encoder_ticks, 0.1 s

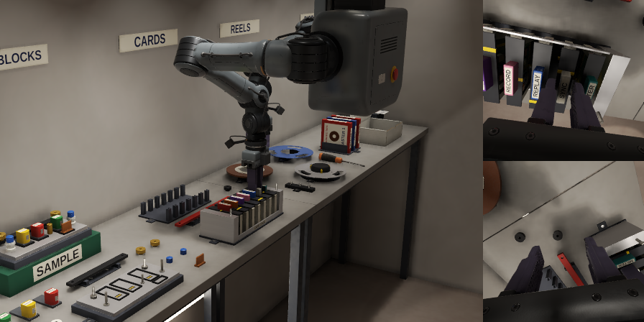R joints 92 34 -111 115 -71 -6 98, 397 -153 1027, 0 0 -100, -95 31 0, 60. L joints 90 5 -121 111 -60 -11 14, 311 10 959, 0 0 -100, 2 -100 0, 24. Torso joints 563. Base. Camera -680 1759 1626, 49 -82 -28, -86 -52 1
3100,2439,784,3360,1238,1976,3161,60,3069,2101,666,3310,1363,1924,2211,24,563,0,0,2048

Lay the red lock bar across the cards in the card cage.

3067,2376,777,3282,1260,1968,3098,40,3101,2142,701,3352,1330,1948,2292,40,563,0,0,2048
